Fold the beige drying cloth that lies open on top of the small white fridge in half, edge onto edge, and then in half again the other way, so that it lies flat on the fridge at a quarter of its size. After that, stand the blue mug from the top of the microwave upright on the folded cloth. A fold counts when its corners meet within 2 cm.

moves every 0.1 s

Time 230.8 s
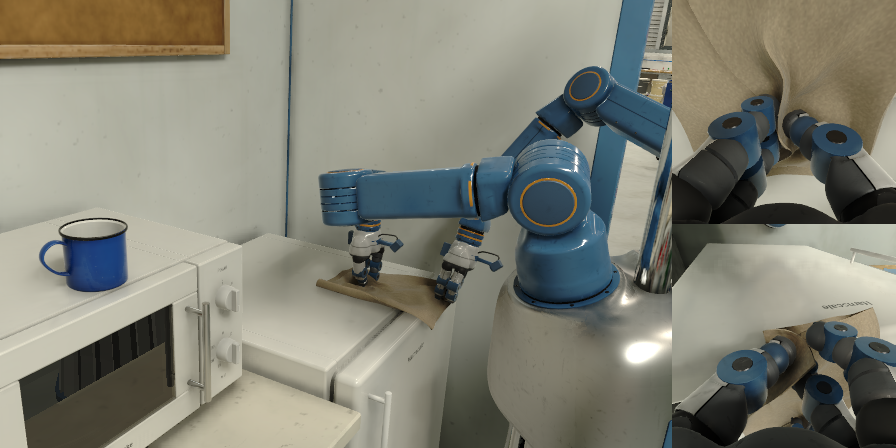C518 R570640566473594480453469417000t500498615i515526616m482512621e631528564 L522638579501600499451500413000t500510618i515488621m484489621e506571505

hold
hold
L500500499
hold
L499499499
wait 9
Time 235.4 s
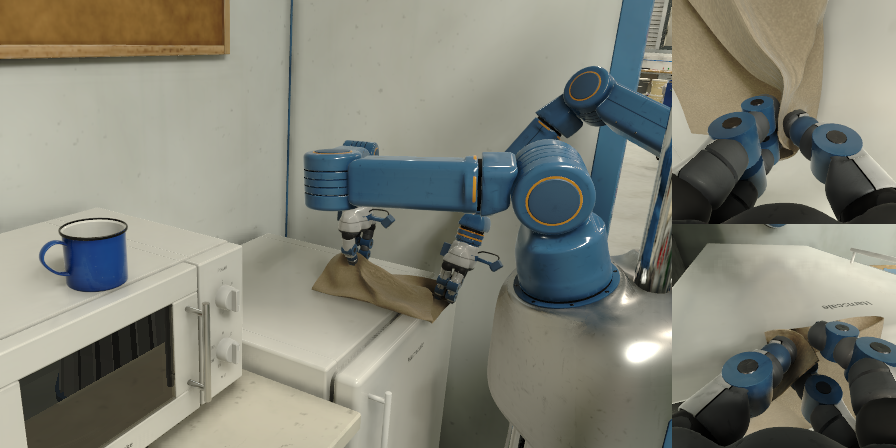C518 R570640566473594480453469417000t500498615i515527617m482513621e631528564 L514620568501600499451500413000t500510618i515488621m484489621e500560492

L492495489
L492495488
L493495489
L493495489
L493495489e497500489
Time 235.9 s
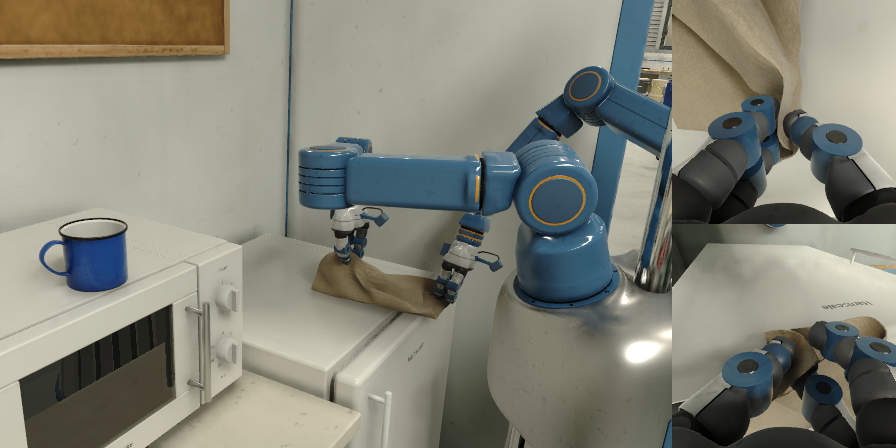C518 R570640566473594480453469417000t500498615i515527617m482513621e631528564 L510617562501600499451500413000t500510618i515488621m484489621e498557486

L493496490
L496498494
hold
hold
hold
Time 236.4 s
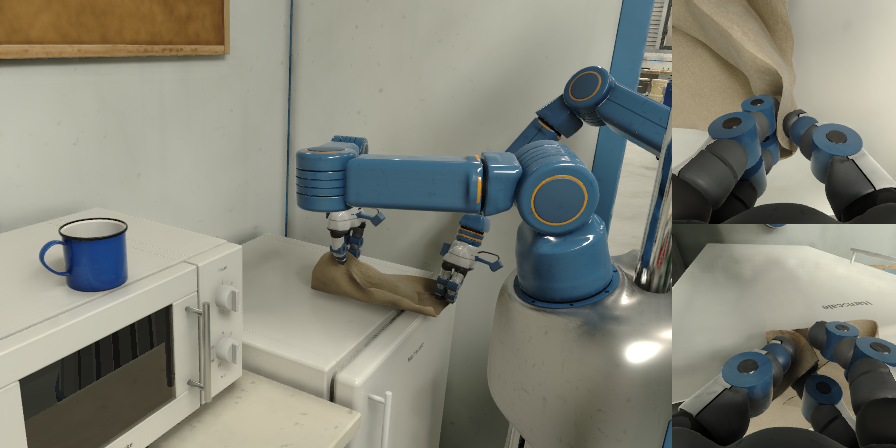C518 R570640566473594480453469417000t500498615i515527617m482513621e631528564 L509616559501600499451500413000t500510618i515488621m484489621e497557483

hold
hold
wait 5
L499500498
L496503491
L492508482
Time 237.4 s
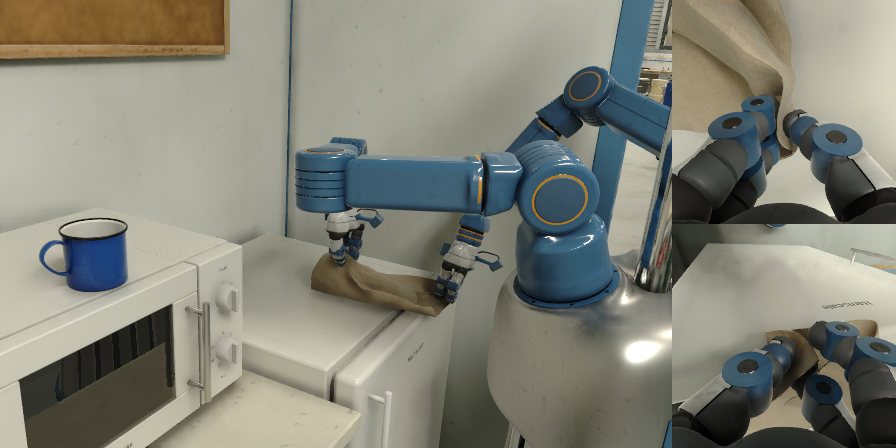C518 R570640566473594480453469417000t500498615i515527617m482513621e631528564 L508617558501600499451500413000t500510618i515488621m484489621e497558481

L490512477
L490515477
L493519481
L496522486e500514487
L497521489
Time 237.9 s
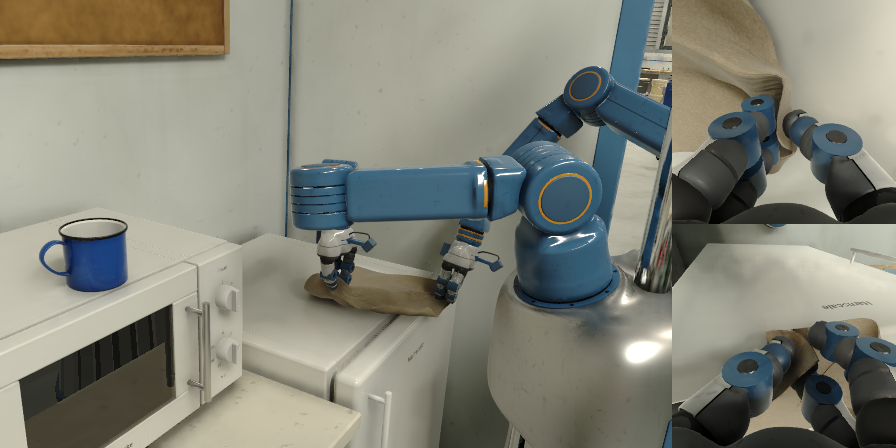C518 R570640566473594480453469417000t500498615i515527617m482513621e631528564 L504628546501600499451500413000t500510618i515488621m484489621e496561471

L498517492
L500509496
hold
hold
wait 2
Lt500488491i500512494m501510495
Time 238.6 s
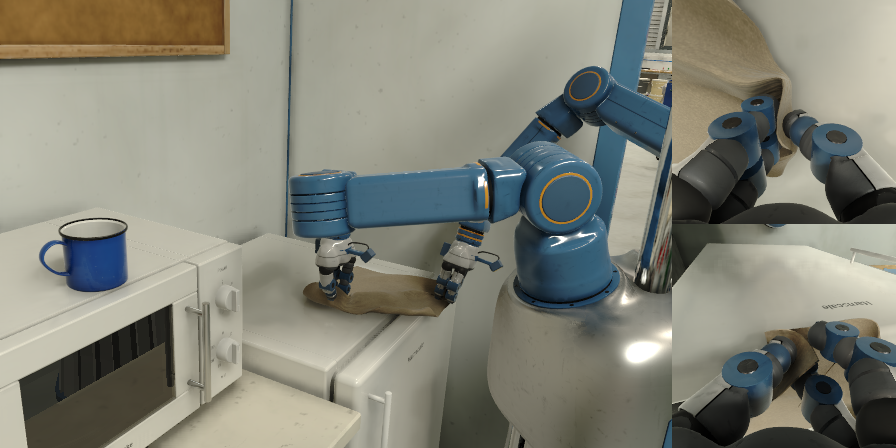C518 R570640565473594480453469417000t500498615i515527617m482513621e631528564 L504631545501600499451500413000t500510618i515488621m484489621e496564469

Lt500502497i500499498m501497499
Lt500518500i500486499m501484500
Lt500523499i500479496m501478497
Lt500522499i500479497m500478497
Li500485498m500485498
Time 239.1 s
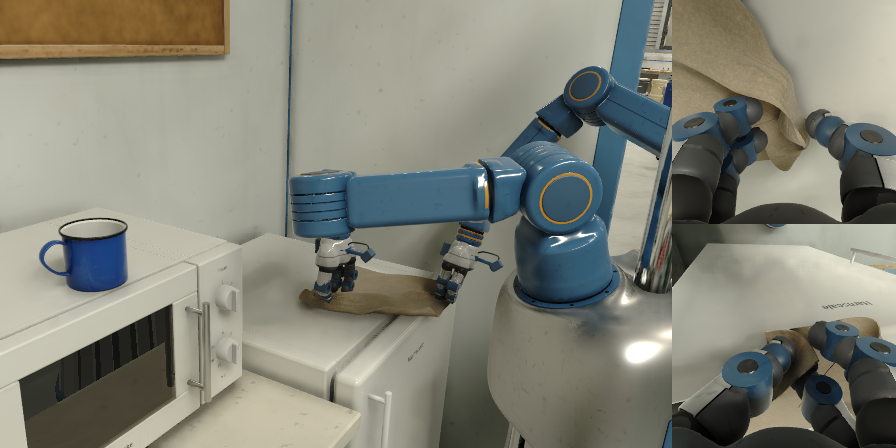C518 R570640565473594480453469417000t500498615i515527617m482513621e631528564 L504631545501600499451500413036t500531616i515472618m485472618e496564469

Lt500506499i500492499m500492499
hold
hold
hold
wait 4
L500495500
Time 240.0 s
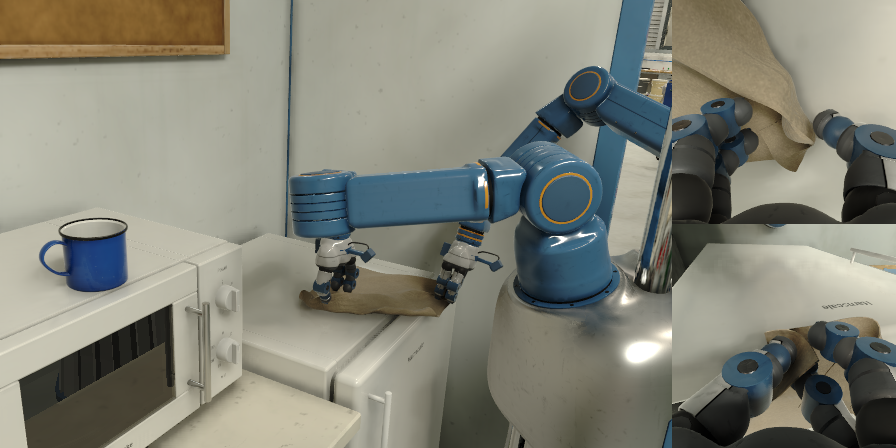C518 R570640565473594480453469417000t500498615i515527617m482513621e631528564 L504631545501600499451500413045t500534616i515467617m485467618e496564469

L500485500
L500476501
L501472504
L504473514e500488512
L508476528e503494528
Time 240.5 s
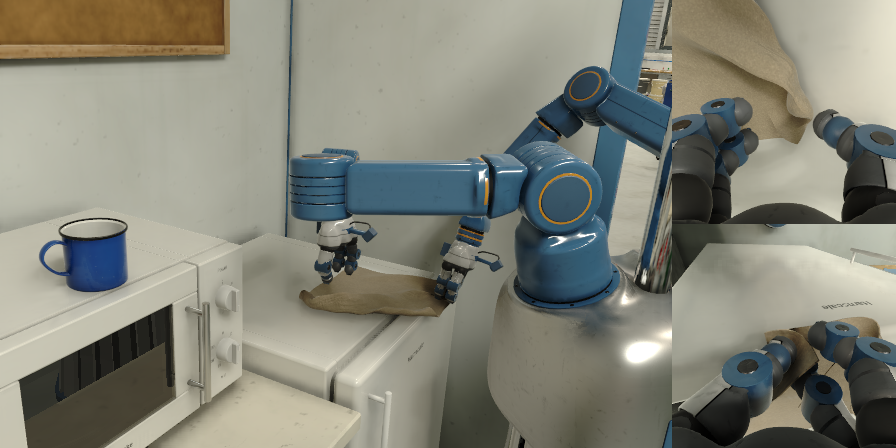C518 R570640565473594480453469417000t500498615i515527617m482513621e631528564 L504619547501600499451500413045t500534616i515467617m485467618e496557471

L512483540
L514490547
L515495549
L516495550e517503548
L517498550500500499500e522506550
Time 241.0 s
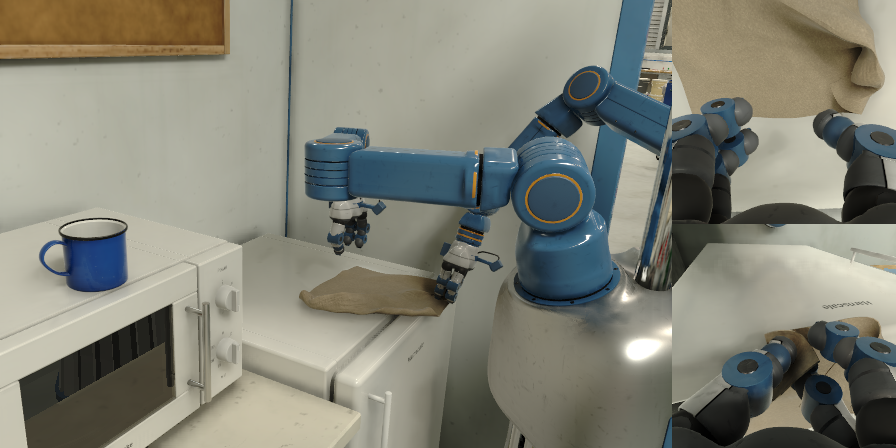C518 R570640566473594480453469417000t500498615i515527617m482513621e631528564 L510614570501600499451499413045t500534616i515467617m485467618e501556497

L518501549499500497500e526507548
R500499500 L518504546498500496500
L518509541497500494500
L515508534497500494500
L511507524497500496500
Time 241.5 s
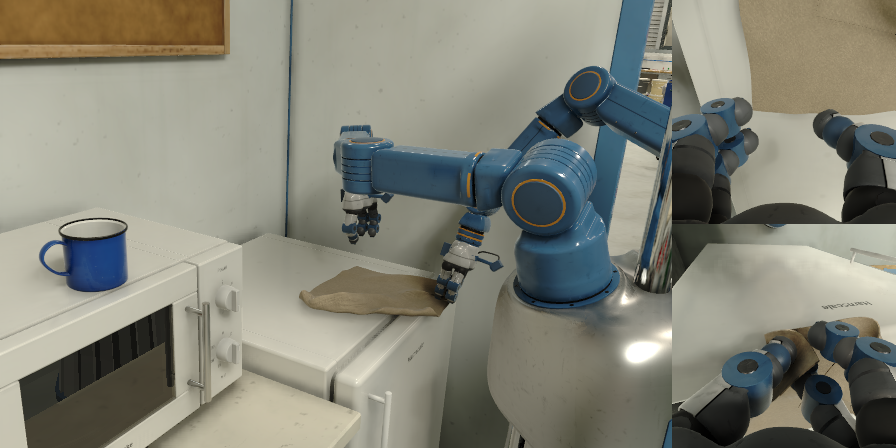C518 R570640565473594480453469417000t500498615i515527617m482512621e632528564 L519617597511599494451500413045t500534616i515467617m485467618e517560523

L506504514499500498500
L502501505
L500500501
hold
hold
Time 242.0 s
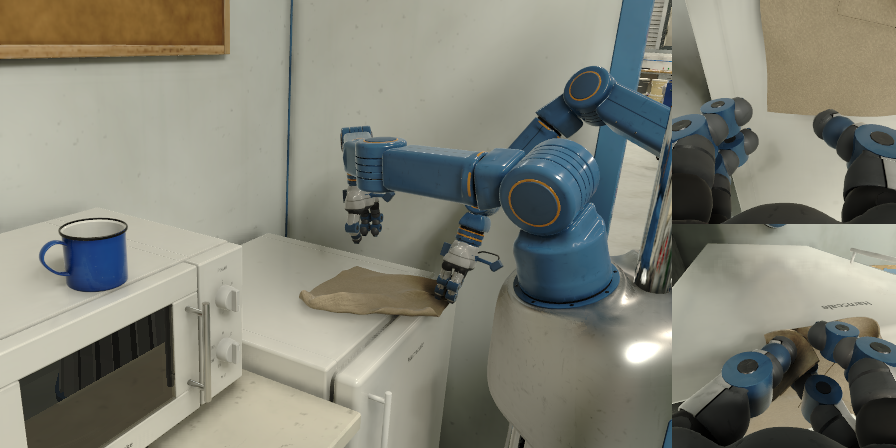C518 R570640565473594480453469417000t500498615i515527617m482512621e631528564 L521618601513599493451500413045t500534616i515467617m485467618e522560528

L500509500502500502500t500497500i500502500m500502500
L500519501505500504500t500495499i500504499m500505499
L500525502506500505500t500498500i500502500m500503500
L501527502506499505500t500497499i500503499m500503499
L502528501505499504500t500490497i500508498m500508498
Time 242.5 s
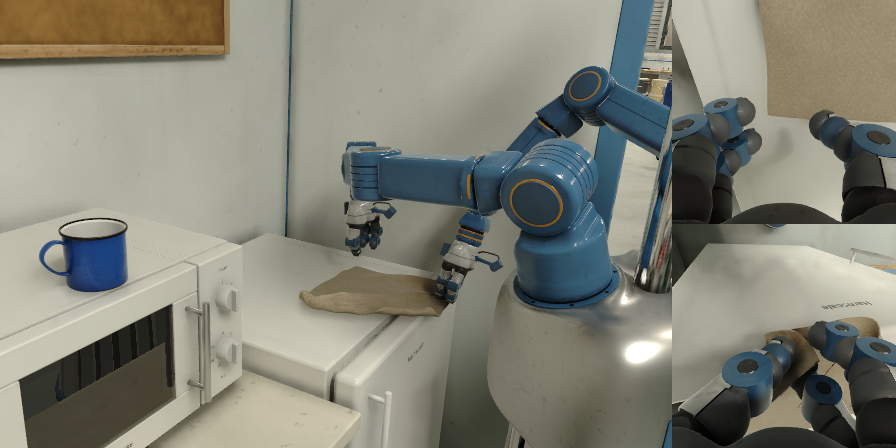C518 R570640565473594480453469417000t500498615i515527617m482512621e631528564 L521628602506600500451503413039t500531615i515469617m485470617e520565525

L501525501503500503500t500499500i501500500m500501500
L500520500t500495499i500504499m500505499
L500515500501500500500t500504502i500499501m500498501
L500511499i500499501
L500509499
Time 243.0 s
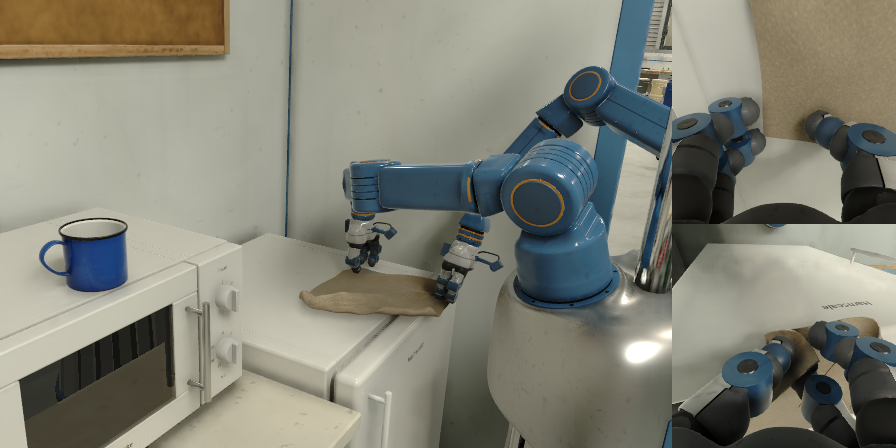C518 R570640565473594480453469417000t500498615i515527617m482512621e631528564 L521639602503600503451504413033t500528615i515472617m485473617e521570524

L500505500
hold
hold
hold
Lt500502501
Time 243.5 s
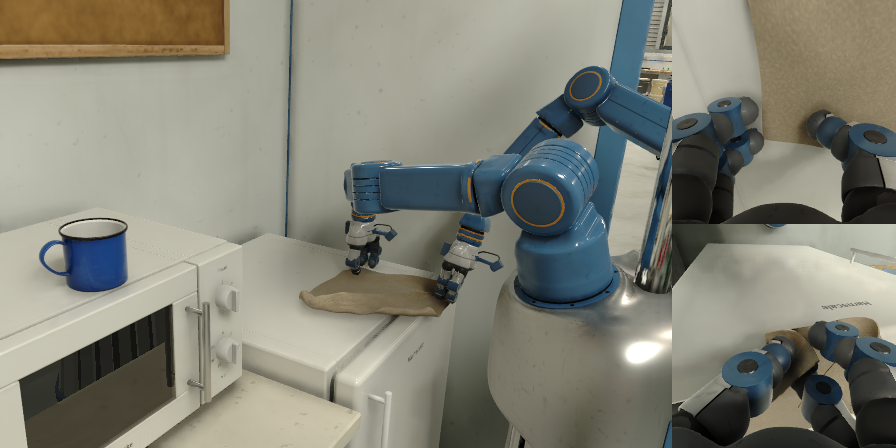C518 R570640565473594480453469417000t500498615i515527617m482512621e631528564 L521639602503600503451504413035t500529615i515472617m485472617e521570525

L500504499499500501500
L500504500496500502500
L500504500496500502500
Lt500503501
Lt500503501
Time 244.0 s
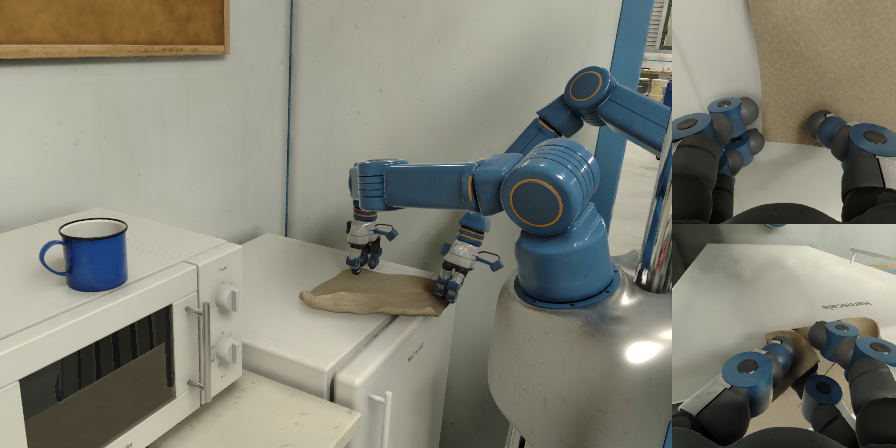C518 R570640565473594480453469417000t500498615i515527617m482512621e631528564 L521639603500600499451499413035t500529616i515472617m485472617e524570527

hold
hold
Lt500496500i500505500m500505500
Lt500490500i500511500m500510500
Lt500496499i500503499m500502499
Lt500489495i500509496m500509496
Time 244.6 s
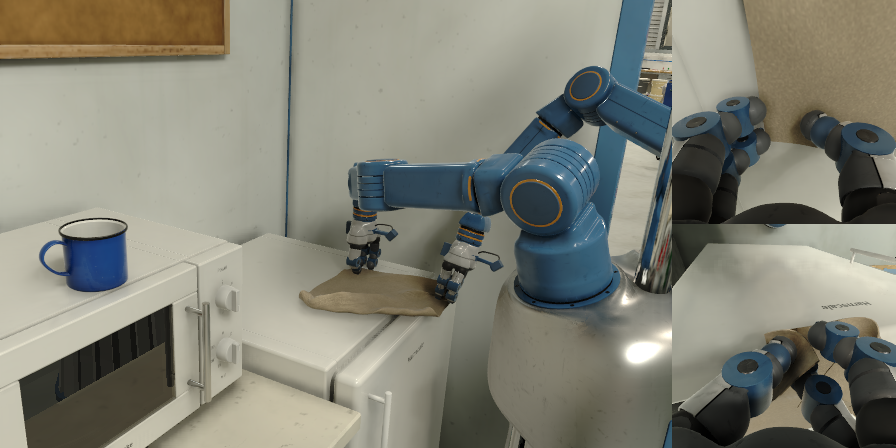C518 R570640565473594480453469417000t500498615i515527617m482512621e631528564 L521639602500600499451499413024t500524615i515478617m485477617e524570527

Lt500483490i500514493m500514493
Lt500483490i500514493m500515493
Lt500489494i500510495m500510495
Lt500495498i500505498m500506498
Li500503499
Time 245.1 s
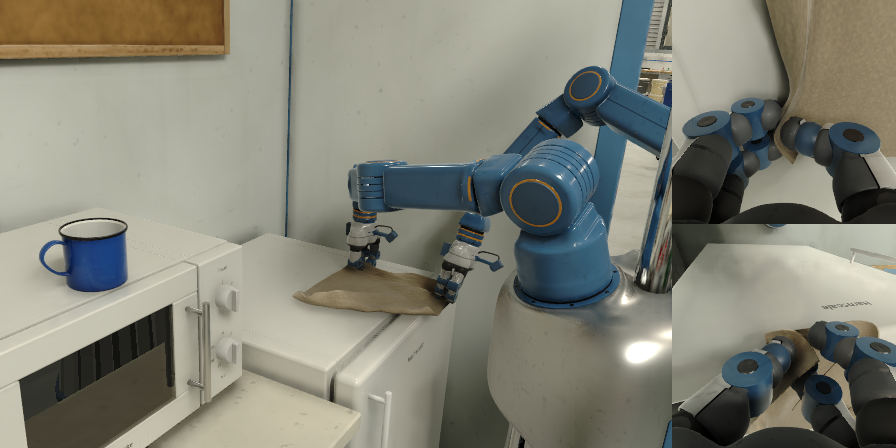C518 R570640565473594480453469417000t500498615i515527617m482512621e631528564 L521640602500600499451499413000t500509608i515490611m485490612e524570527

Lt500497500i500503499
Li500504499m500504499
hold
Lt500497499
Lt500498500i500503499m500502499
Lt500499500
L500499499i500502499m500502499
L500498499t500499500i500502499
